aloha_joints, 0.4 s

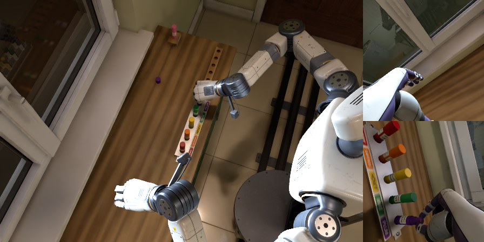R joints 55 52 -71 125 23 -77 33, 525 -205 855, 26 -39 -88, 86 50 3, 2, tips 15 34 124, 16 58 125, 7 45 63, -10 42 56, -22 42 51. L joints 96 59 -56 104 76 -100 39, 539 307 1171, 0 0 -100, -100 0 0, 96, tips 15 12 123, 21 -106 124, 4 -106 125, -13 -107 122, -28 -104 102. Torso joints 642. Base. Camera 380 467 2144, 13 -38 -92, -94 -33 1
[1.670, 1.024, -0.979, 1.813, 1.328, -1.742, 0.686, 1.00, 0.015, 0.012, 0.123, 0.021, -0.106, 0.124, 0.004, -0.106, 0.125, -0.013, -0.107, 0.122, -0.028, -0.104, 0.102, 0.956, 0.916, -1.241, 2.181, 0.409, -1.351, 0.569, 0.02, 0.015, 0.034, 0.124, 0.016, 0.058, 0.125, 0.007, 0.045, 0.063, -0.010, 0.042, 0.056, -0.022, 0.042, 0.051, 0.642, 0.000, 0.000, 0.000]

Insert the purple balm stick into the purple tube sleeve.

[1.670, 1.023, -0.979, 1.812, 1.328, -1.742, 0.686, 1.00, 0.015, 0.012, 0.123, 0.021, -0.106, 0.124, 0.004, -0.106, 0.125, -0.013, -0.107, 0.122, -0.028, -0.104, 0.102, 0.937, 0.914, -1.249, 2.168, 0.384, -1.332, 0.575, 0.08, 0.015, 0.030, 0.124, 0.016, 0.063, 0.126, 0.006, 0.045, 0.063, -0.011, 0.042, 0.057, -0.021, 0.041, 0.051, 0.642, 0.000, 0.000, 0.000]
